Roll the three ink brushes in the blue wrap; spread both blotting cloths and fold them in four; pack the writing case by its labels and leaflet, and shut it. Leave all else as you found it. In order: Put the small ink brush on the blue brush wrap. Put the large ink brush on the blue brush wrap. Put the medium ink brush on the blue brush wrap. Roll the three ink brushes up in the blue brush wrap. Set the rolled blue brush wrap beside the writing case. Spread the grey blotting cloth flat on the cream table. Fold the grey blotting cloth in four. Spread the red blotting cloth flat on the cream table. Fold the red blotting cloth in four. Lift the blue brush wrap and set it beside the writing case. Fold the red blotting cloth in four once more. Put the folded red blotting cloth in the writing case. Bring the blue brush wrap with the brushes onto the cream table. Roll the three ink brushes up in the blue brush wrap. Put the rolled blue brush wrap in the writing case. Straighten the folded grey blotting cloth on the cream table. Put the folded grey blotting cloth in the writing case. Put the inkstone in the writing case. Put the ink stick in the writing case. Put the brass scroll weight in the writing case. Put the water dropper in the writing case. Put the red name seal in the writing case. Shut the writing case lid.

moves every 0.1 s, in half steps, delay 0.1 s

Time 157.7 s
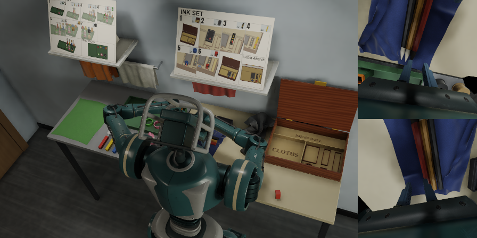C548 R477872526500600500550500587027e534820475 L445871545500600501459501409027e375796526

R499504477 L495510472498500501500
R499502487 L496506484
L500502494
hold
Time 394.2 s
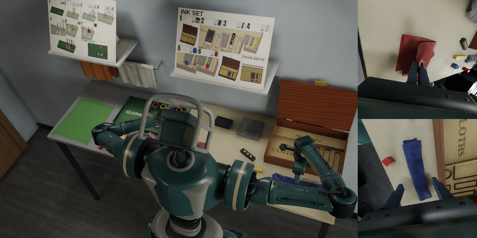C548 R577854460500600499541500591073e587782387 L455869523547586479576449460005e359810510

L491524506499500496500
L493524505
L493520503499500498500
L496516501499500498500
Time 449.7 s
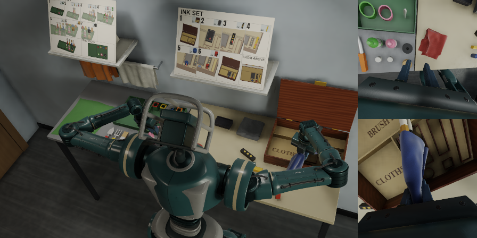C548 R589862487500600500576500435019e590783415 L419837527525597504581481444033e338779490

hold
R499498503500508500500
R500494506500518500500
R500492511500524500500
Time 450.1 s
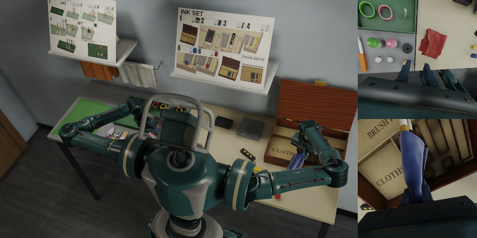C548 R589862488500600500572500431019e590783416 L419836527525597504581481444033e338779490

R501490513502528499500
R499490513502532499500
R501488513502534499500
R499490513502534499500
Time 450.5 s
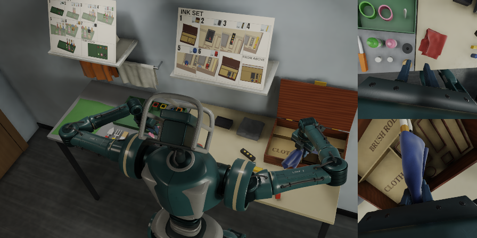C548 R589860490501600501555501417019e590782417 L419836527525597504581481444033e338779490

R500490515502534499500
R500494517502534499500e497494514
R501496519503534501500e498492511
R501498519504534500500
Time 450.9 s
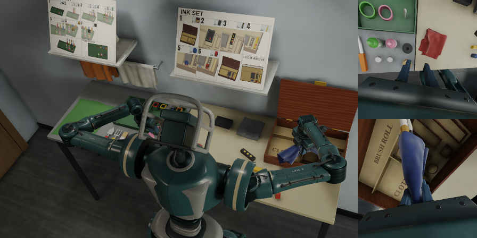C548 R589859494501600503533502406019e590781420 L419836527525597504581481444033e338779490

R501500519504534499500
R501500523502536499500
R501500525503538501500
R502500527503540501500
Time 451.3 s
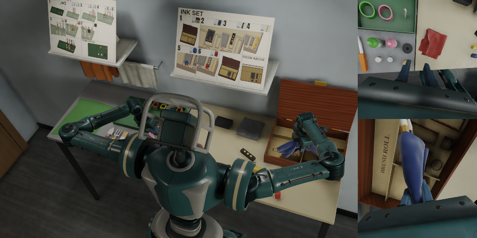C548 R589859498502600504507504400019e589782424 L419837527525597504581481444033e338779490

R500502528503540501500
R501504530503538501500
R501504530504536500500
R503502529504532500500e496498523
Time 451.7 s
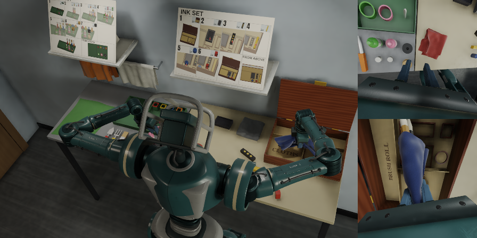C548 R589859505503600507477507403019e588783429 L419837527525597504581481444033e338779490

R503502529504528500500e493496526
R505502528502522499500
R504504526502516499500
R504506526502512499500
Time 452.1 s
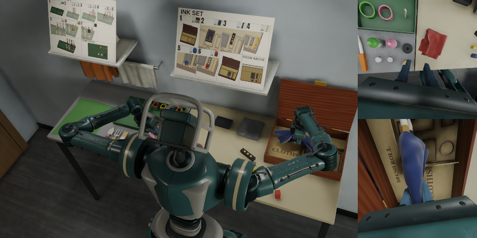C548 R590860510504600508463508407019e586783434 L419837527525597504581481444033e338779490

R506508528504508499500
R506508526504504499500
R505508519502504499500
hold
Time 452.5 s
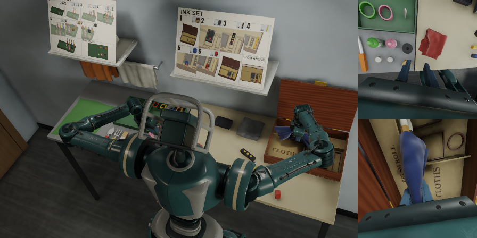C548 R591862515505599509459510409019e585784438 L419837527525597504581481444033e338779490

R501500504
hold
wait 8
R498488494497500497500
R496476489494500491500
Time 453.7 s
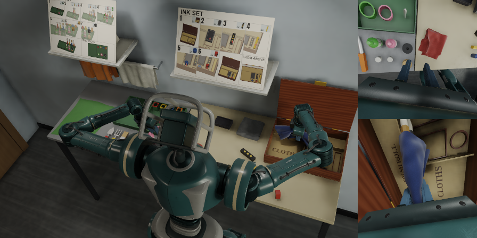C548 R591860515506599508459510409019e585784439 L419837527525597504581481444033e338779490

R494464485491500488500
R493460483489500487500
R493458481488500485500
R491460478490500485500
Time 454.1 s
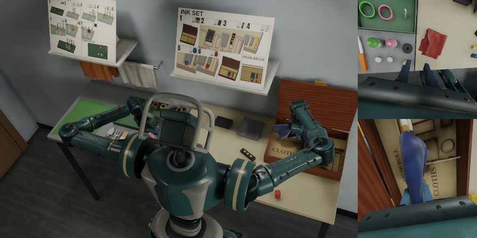C548 R590853512514599502460508409019e585779438 L419837527525597504581481444033e338779490

R491466476491500488500e500474496
R489474472490502491500
R487482466492502495500
R486488458494500496500
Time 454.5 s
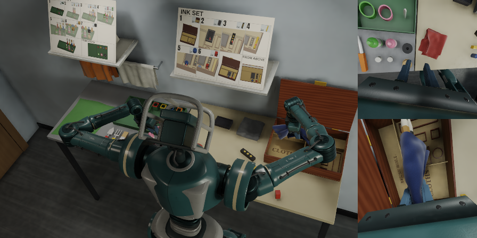C548 R588847506521598496459505409019e585775436 L419837527525597504581481444033e338779490

R483492446495500498500
R480494437495500498500
R477494430495502498500
R475494426e512494442
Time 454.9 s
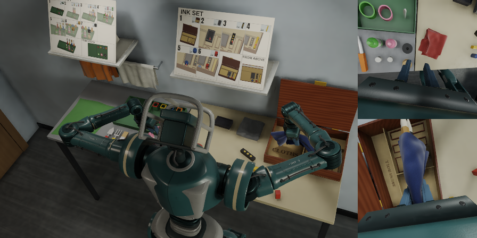C548 R584846494523597493459503409020e588775427 L419837527525597504581481444033e338779490

R475494426496500500500e509494445
R475496426496500500500
R478498431
R480500437496502500500
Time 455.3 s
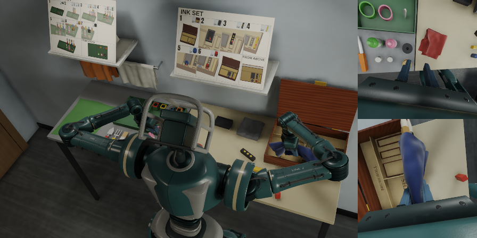C548 R579845479524597491459502409020e590775414 L419837527525597504581481444033e338779490

R483504445
R484508448496500501500
R484516448496500501500
R482522449496502501500
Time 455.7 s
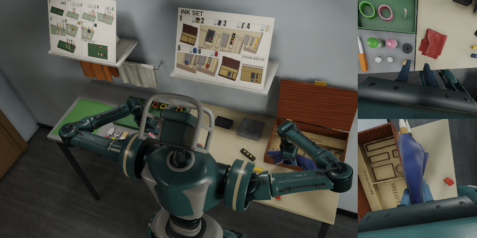C548 R575847467523597489459499409020e590777405 L419836527525597504581481444033e338779490

R483530451496502501500
R484534453494502502500
R488536458
R489536466496500501500
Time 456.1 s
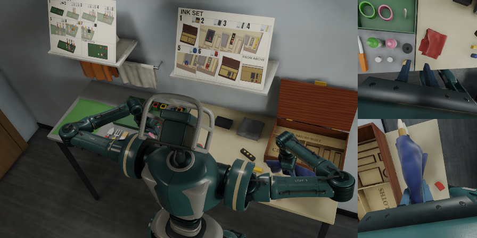C548 R572854458522596485458496410019e589780399 L419837527525597504581481444033e338779490

R493536477496500501500
R494534485496502501500e498502507
R498534494495502504500e502500516
R501532504495502504500e504498520
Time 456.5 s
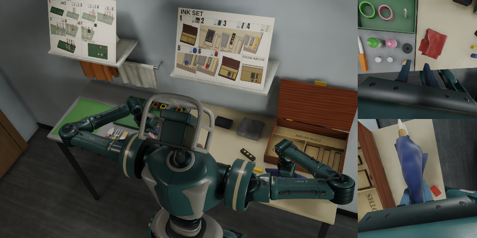C548 R571861454520596482457493410019e590781400 L419836527525597504581481444033e338779490

R505532507496502506500
R504530511496502506500
R504530511496502506500e502514521 Le501500502
R505530513496500506500
